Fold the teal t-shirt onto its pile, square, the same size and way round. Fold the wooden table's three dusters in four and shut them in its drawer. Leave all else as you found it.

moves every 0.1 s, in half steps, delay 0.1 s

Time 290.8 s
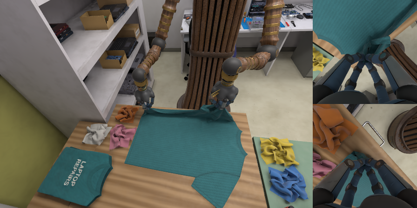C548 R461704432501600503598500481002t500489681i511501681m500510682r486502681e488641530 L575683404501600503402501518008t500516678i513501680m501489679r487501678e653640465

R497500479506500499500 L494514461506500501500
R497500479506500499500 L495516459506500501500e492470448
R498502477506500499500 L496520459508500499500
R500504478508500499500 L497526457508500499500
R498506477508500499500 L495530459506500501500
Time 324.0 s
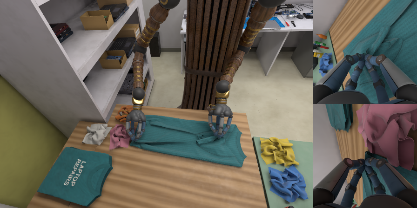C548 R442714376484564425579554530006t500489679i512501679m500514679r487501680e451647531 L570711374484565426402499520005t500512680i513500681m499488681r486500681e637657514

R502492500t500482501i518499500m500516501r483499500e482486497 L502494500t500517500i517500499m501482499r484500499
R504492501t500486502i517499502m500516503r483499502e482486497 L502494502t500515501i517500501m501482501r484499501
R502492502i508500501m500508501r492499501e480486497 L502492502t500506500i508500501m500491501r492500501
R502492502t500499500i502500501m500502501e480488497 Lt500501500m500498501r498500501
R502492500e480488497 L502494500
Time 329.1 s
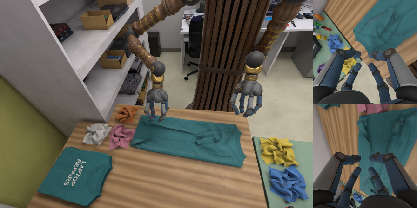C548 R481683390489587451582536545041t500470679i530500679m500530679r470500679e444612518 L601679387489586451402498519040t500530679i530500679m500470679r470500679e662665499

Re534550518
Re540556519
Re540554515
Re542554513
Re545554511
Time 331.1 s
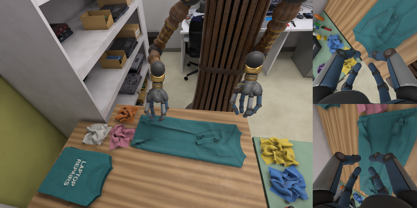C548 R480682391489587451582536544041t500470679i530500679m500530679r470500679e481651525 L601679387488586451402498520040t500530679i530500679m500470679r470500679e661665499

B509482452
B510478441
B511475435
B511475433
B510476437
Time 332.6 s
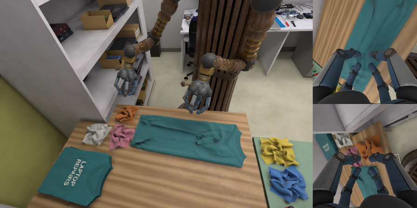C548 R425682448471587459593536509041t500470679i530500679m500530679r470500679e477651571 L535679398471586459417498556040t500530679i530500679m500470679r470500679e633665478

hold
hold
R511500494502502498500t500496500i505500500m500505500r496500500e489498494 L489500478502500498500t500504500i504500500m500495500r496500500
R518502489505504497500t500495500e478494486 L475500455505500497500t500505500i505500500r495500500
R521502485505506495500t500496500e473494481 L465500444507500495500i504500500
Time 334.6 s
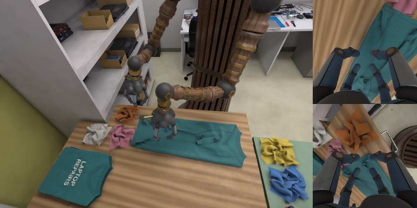C548 R446691432487598486599512491050t500465679i535500679m500534679r466500679e471657539 L486688364490598484415500553050t500535679i535500679m500466679r465500679e580661416

R523516481507508493500 L427522502511500496500
R525516484507508493500 L428522507509498497500
R523516483507508493500 L428522509509498497500
R521516483507508493500 L429524511509500497500
R521518485507506493500 L433524512507500497500
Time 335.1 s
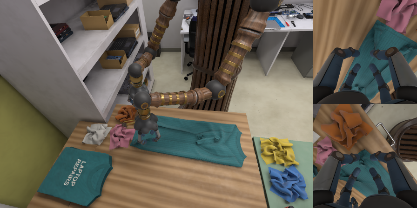C548 R452696427494600494599505484050t500465679i535500679m500534679r466500679e471658529 L465695366496600493415500552050t500535679i535500679m500466679r465500679e562650407

R518516487505506495500 L437522512506500499500
R516514488503506494500 L441520513506500499500
R516512490503504494500 L449518514506500499500
R511506494502502498500 L472508510
hold
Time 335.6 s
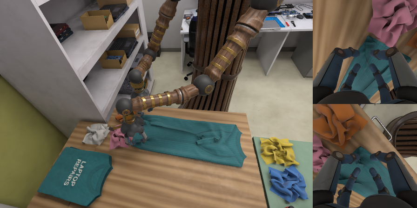C548 R456701423500600500598500478050t500465679i535500679m500534679r466500679e471658523 L448701370501600500414501552050t500535679i535500679m500466679r465500679e546637405

R504496501500500500500 L504500501
hold
R502500500 L502500500
R498510500 L500510502
R498520500 L498520502
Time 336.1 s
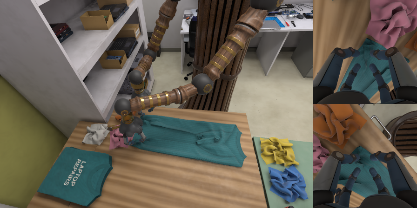C548 R457701423500600500598500478050t500465679i535500679m500534679r466500679e471658523 L447701370500600500414500552050t500535679i535500679m500466679r465500679e545636405

R498526500 L496526501
R496530499 L495528503
R496532497 L495532503
R496532499 L494534501
R496532499 L494532501
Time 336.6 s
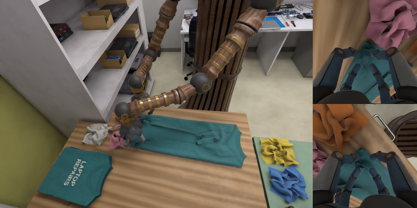C548 R455709423500600500598500478050t500465679i535500679m500534679r466500679e472659523 L444709370500600500414500552050t500535679i535500679m500466679r465500679e543635406

R496530499500502500500 L495528503
R498526498 L497526504
R498522500 L498522502
R500512500 L500510500
L502500500
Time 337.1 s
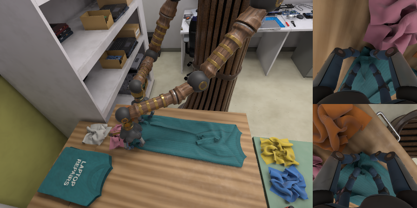C548 R454718422500600500597500477050t500465679i535500679m500534679r466500679e474659524 L442718371500600500414500552050t500535679i535500679m500466679r465500679e540632407

hold
hold
L504498501
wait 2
R502502500 L504502501
R504504501 L504506501
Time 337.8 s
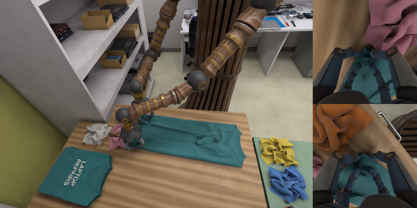C548 R454718422500600500597500477050t500465679i535500679m500534679r466500679e474659524 L442718371500600500414500552050t500535679i535500679m500466679r465500679e540632407

R504504501 L504506501
R502504500 L502506500
R502504502 L502506500
R502504500 L504504503
R502504500r499501500 L504506503
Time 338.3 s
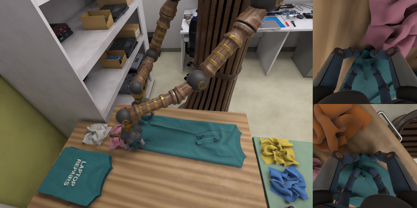C548 R454720422500600500597500477050t500465679i535500679m500534679r466500679e474660524 L442721371500600500414500552049t500535679i535500679m500466679r465500679e539632407

R502504500 L504508501m500499500
R502506500
Rr498500501
hold
L504504501m500498501
R504504501m501501500r497500502
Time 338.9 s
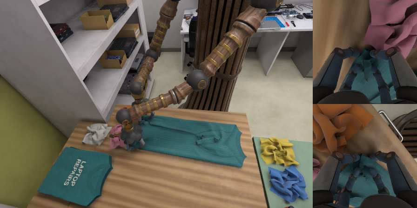C548 R454721422500600500597500477050t500465679i535500679m500534679r467500678e475660524 L442721371500600500414500552049t500534679i535500679m500466678r465500679e539631407

hold
Lm501498502
Rr496501502
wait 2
Rt500502500i498500500m500500501r498501502 Lt500499500i498500500m501500501r502499500
Rt500505500i494500500m500496501r503500501 Lt500495500i495500500m500504501r505500500
R502506502m500496500 Li495500500m500504500r505500500
R502506502t500505500i494500500m500495500r504500501 Lt500495500i495500500m500505500r506500500
Rt500505500i494500500m500494500r504500501 Lt500495500i495500500m500505500r506500500
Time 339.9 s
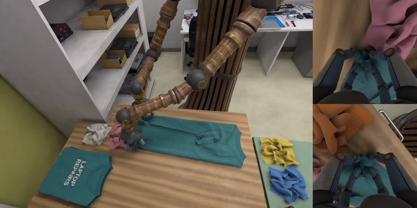C548 R454721422500600499597499477043t500470679i530500679m500532679r469500678e475660524 L442721371500600500414500552041t500530679i530500679m500469679r469500679e538631407

R504504503t500505500i494500500r504500501 Lt500495500i495500500r506500499
Rt500505500i494500500m500494500r499500500 Lt500495500i494500499m500504500r507500499
Rt500505500i494500500m500494500 L504504503t500495500i494500499m500504500r506500499
Rt500505500i494500500m500494500 Lt500495500i495500500m500504501r506500500
Rt500506499i493500499m500494499 Lt500495500i495500500m500504501r506500500
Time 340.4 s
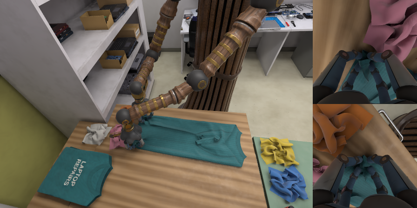C548 R454721422500600499597499477029t500477679i522500680m500525680r471499678e475660524 L442721371500600500414500552028t500523679i523500679m500475678r476500679e539631407

Rt500506499i493500499m500493499 Lt500495500i495500500m500504500r506500499
Rt500506499i493500499m500499499 Lt500495500i494500500m500501500r507500499
Rt500505500i494500499 Lt500494500i494500500m500499500r507500499
Rt500505500i494500499 Lt500494499i493500499r507500499
Rt500505500i494500499 Lt500493499i492500499r502500499
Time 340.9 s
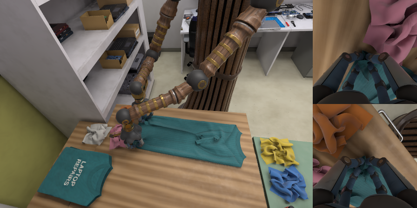C548 R454721422500600500597499477019t500484679i514500680m500522679r471499678e475660524 L442721371500600500414500552020t500516680i518500680m500477679r481500680e539631407

Rt500506499i493499499 Lt500493499i492501498
R502506500t500507499i492499499 Lt500494499i491501498
Rt500505497i493498496m500496498r503500499 Lt500496498i492501496m500504499r507500497
Rt500513492i481498488m500484492r514500494 Lt500488493i480502489m500515493r519500491
Rt500521487i470498480m500474486r525500488 Lt500481488i470502480m500526486r529500483
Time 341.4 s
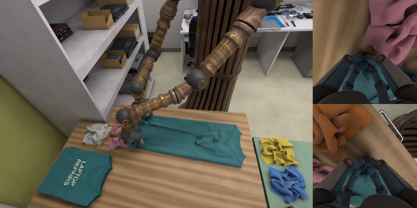C548 R454721422500600500597500477016t500487680i513502681m500521678r472500678e475660524 L442721371500600500414500552015t500512680i515498681m500477679r482500680e539631407

Rt500523486i466497477m500473484r526500486 Lt500478486i466502476m500528483r533501479
Rr518501490 L504506501t500479486m501523485
Rr514501492
hold
R504504501 Li467503477m501521486
R504506501
L506506501
hold
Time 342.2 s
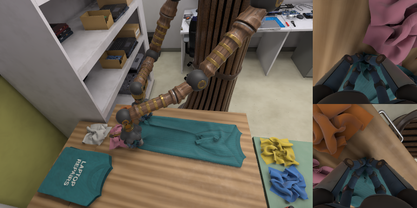C548 R454721422500600500597500477006t500489679i512504680m498515676r485499672e474660524 L442721371500600500414500552006t500510679i514497680m499484676r484499679e538631407

L504508501
hold
hold
L506506501
hold
hold
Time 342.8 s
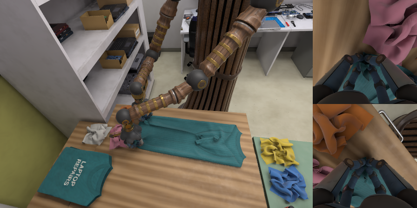C548 R454721422500600500597500477006t500489679i512504680m498515676r485499672e474660524 L442721371500600500414500552006t500510679i514497680m499484676r484499679e539631407

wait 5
L504504501
hold
hold
R506492501 L508492499
R510478500 L512478498
R514466498 L516466499
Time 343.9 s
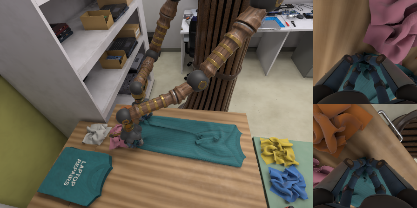C548 R454720422500600500597500477006t500490679i512505680m498515676r485499672e474660524 L443720371500600500414500552005t500510679i514497680m499485675r484499679e539632407

R518460499 L518460499
R523458498 L523460498
R525460496 L525460496
R527462494500498500500 L529460495
R531462495 L532460493
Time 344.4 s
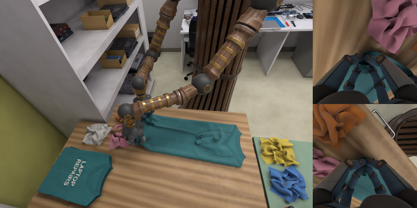C548 R459709421500600500597500477006t500490679i511505680m498515676r485499672e474659522 L448709370499600500414499552005t500510679i514497680m499485675r484499679e546638407

R533464495 L535464494
R535466494 L535466494
R538468492 L537470494
R538472492 L537472494
R535478494 L536478492
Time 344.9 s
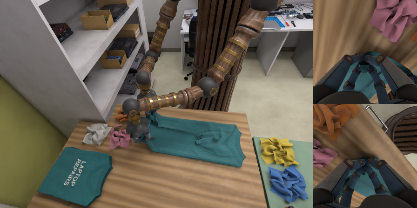C548 R468700419500600500598500478006t500490679i511505680m498515676r485499672e474659519 L457700368499600500414499552005t500510679i514497680m499485675r484499679e553644406

R531482495e488490488 L530482493
R519490497e483490493 L519490497
R506496501e488494496
hold
L502498500498502500500
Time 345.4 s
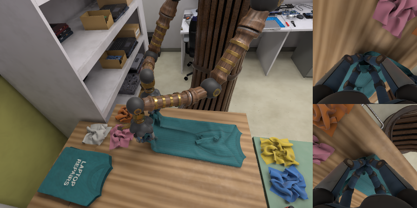C548 R473697418500600500598500478006t500490679i511505680m498515676r485499672e473658517 L462697366500600500414500552005t500510679i514497680m499485675r484499679e557646406

hold
L502498500500500500500
hold
hold
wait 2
R521496497e485492494 L521496497
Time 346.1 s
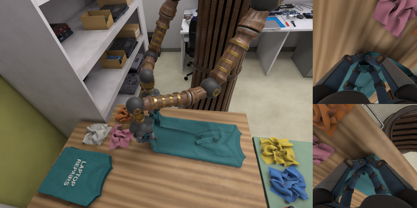C548 R473697418500600500598500478006t500490679i511505680m498515676r485499672e473658517 L462697366500600500415500552005t500510679i514497680m499485675r484499679e557646406

R538494492e474484488 L539492494
R548492490e472482483 L550492492
R555490489e471480479 L554492490
R558490489e466476474 L559492487
R561490487e459470467 L561490487
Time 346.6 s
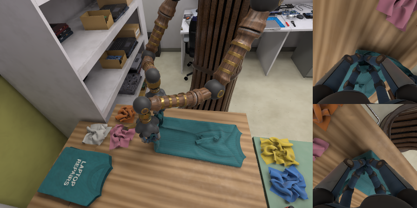C548 R483695416500600500598500478006t500490679i511505680m498515676r485499672e467655514 L471695364499600500415500552005t500510679i514497680m499485675r484499679e564651408

R563490488e457464463 L563490488
R561490487e460464459 L561490487
R554492490e470468461 L555492489
R548492492e479474464 L548492490502498498500e531506481
R542492493e485478467 L540492492e541498460
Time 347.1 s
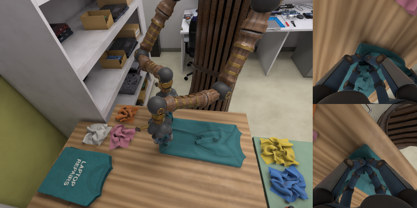C548 R499693412499600500598501478006t500490679i511505680m498515676r485499672e457646504 L487693360499600500415499552005t500510679i514497680m499485675r484499679e574656410

R535494494e487478469 L535494494500500498500e544494452
R529494495498500500500e486478473 L531496495e539492458
R518496499e491486482 L521496497e523494473
hold
hold
